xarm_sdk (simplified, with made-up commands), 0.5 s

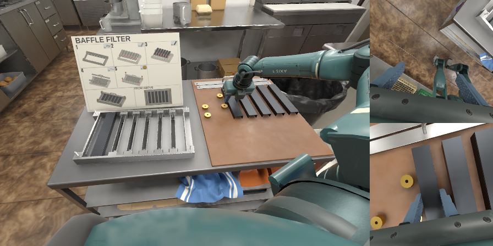R 507 -519 25, 32 -14 -94, -40 -91 0, 36. L 337 277 239, 0 1 -100, 0 -100 -1, 110. Base. Head -30 46. Camera 99 -40 492, 60 -35 -72, -50 -87 0
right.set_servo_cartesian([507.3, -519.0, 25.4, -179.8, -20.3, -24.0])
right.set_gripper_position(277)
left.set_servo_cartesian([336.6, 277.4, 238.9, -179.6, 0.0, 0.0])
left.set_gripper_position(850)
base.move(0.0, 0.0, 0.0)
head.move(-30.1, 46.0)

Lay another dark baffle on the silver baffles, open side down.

right.set_servo_cartesian([506.7, -519.0, 55.0, -179.8, -20.3, -24.0])
right.set_gripper_position(0)
left.set_servo_cartesian([336.6, 277.4, 238.9, -179.6, -0.1, 0.0])
base.move(0.0, 0.2, 0.0)
